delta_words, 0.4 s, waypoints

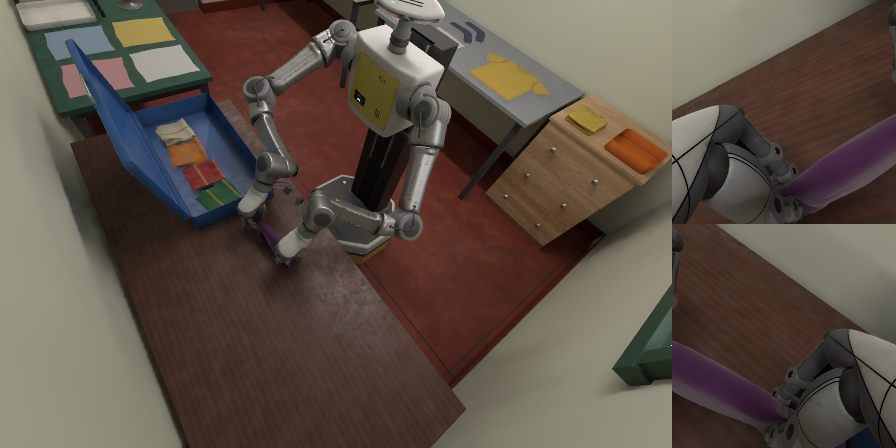R -156 942 567, 8 99 -9, -71 0 -71, 7, tips 16 33 135, 27 54 135, 8 59 137, -11 46 60. L -46 943 457, -9 99 8, 70 0 71, 4, tips 16 -35 135, 27 -54 136, 7 -56 136, -11 -46 60. Base. Camera 1776, 12 84 53, 99 -14 0

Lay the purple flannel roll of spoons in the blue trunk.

R up 5 tipaway 0 close 7t502516496i497493497m498492496r500500500 L up 5 close 4t502483495i497508498m499508496r500501501 B500500500
